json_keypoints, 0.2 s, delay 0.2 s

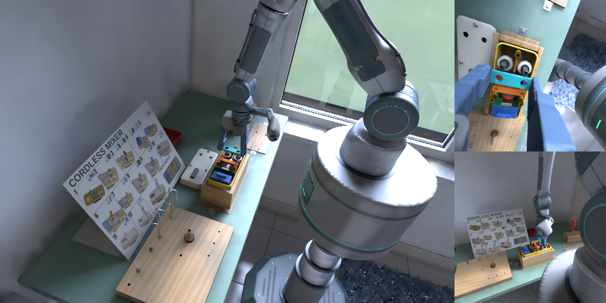R 396 -82 927, -14 2 -99, -98 13 14, 67. Base. Camera 351 767 1661, 8 -75 -66, -97 -20 10
{"arm": {"points": [412.1, -84.3, 1046.3, 438.4, -87.6, 921.4, 353.1, -76.1, 933.4]}, "base": [0.0, 0.0, 0.000]}

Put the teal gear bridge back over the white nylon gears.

{"arm": {"points": [408.7, -88.2, 1046.4, 435.3, -91.9, 922.3, 353.6, -80.9, 932.2]}, "base": [0.1, -0.1, 0.000]}
